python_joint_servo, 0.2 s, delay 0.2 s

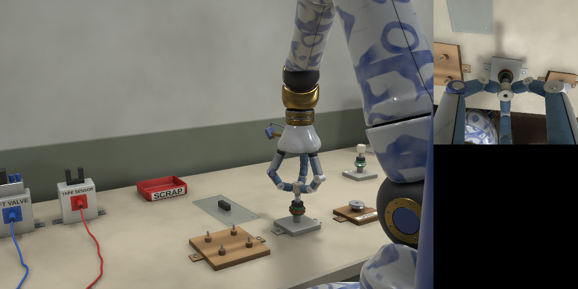R joints -8 19 -31 114 12 50 83, 442 -124 87, 0 0 -100, -38 -93 0, 21, tips 0 -19 132, 16 10 132, -16 8 131. Torso joints 499. Base. Camera -187 387 379, 87 -44 -23, -45 -89 -3
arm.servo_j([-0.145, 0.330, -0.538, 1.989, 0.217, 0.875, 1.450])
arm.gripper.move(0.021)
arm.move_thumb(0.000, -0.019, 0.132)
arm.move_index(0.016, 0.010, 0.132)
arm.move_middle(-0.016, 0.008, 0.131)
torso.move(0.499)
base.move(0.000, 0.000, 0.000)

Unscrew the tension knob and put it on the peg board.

arm.servo_j([-0.005, 0.307, -0.372, 1.988, 0.145, 0.868, 0.674])
arm.gripper.move(0.006)
arm.move_thumb(0.000, -0.014, 0.129)
arm.move_index(0.009, 0.005, 0.127)
arm.move_middle(-0.009, 0.005, 0.127)
